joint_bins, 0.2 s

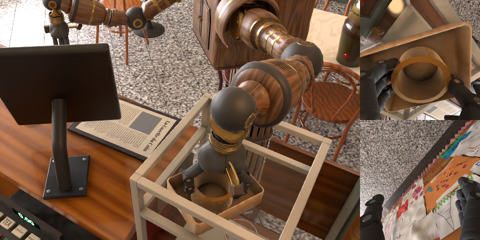R joints 53 0 61 0 -114 -90, 699 -237 -20, 0 0 -100, 0 100 0, 126, tips 0 -75 145, 23 74 147, 0 74 147, -23 74 147. L joints 8 103 56 -78 104 -38, 357 779 232, 4 -8 -100, 100 -8 5, 85, tips 0 53 145, 23 -45 147, 0 -50 146, -23 -44 147. Torso joints 916. Camera 548 1222 871, -18 -71 -68, -97 24 1

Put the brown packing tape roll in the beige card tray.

128 128 128 128 128 128 255 128 128 128 128 128 128 128 128 128 128 128 128 128 128 128 128 128 128 142 128 134 129 128 124 128 128 123 129 128 124 128 128
